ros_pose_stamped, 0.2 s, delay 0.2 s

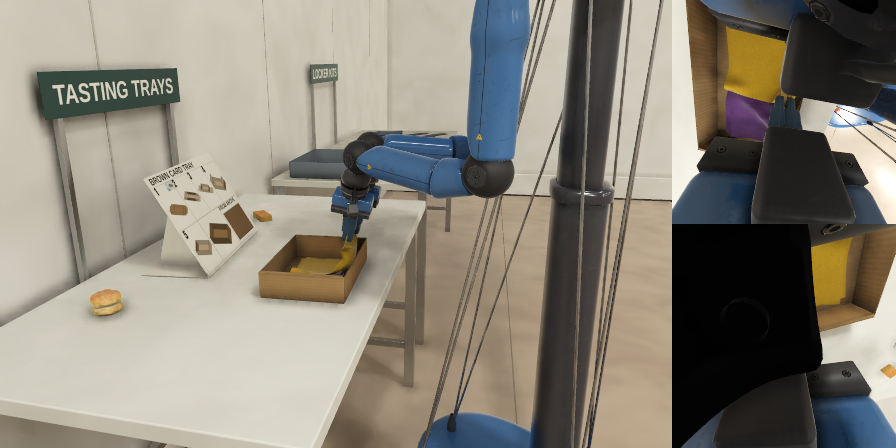R 418 -59 107, 19 1 -98, 98 8 19, 3. L 412 29 115, 21 -26 -94, -98 -9 -19, 3. Base. Camera 45 1291 531, 29 -91 -28, -96 -29 -2
right_pose: {position: {x: 0.4185, y: -0.0588, z: 0.1066}, orientation: {x: 0.676, y: 0.731, z: 0.069, w: 0.065}}
right_gripper: {position: 0.0029}
left_pose: {position: {x: 0.4124, y: 0.0287, z: 0.1145}, orientation: {x: 0.720, y: -0.674, z: 0.166, w: 0.024}}
left_gripper: {position: 0.0029}
base: {forward: 0.0000, left: 0.0000, turn_left: 0.000}

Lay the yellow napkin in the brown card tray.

right_pose: {position: {x: 0.4436, y: -0.0575, z: 0.0939}, orientation: {x: 0.679, y: 0.732, z: 0.043, w: 0.042}}
right_gripper: {position: 0.0000}
left_pose: {position: {x: 0.4380, y: 0.0301, z: 0.1006}, orientation: {x: 0.725, y: -0.672, z: 0.143, w: 0.050}}
left_gripper: {position: 0.0009}
base: {forward: 0.0000, left: -0.0001, turn_left: 0.000}
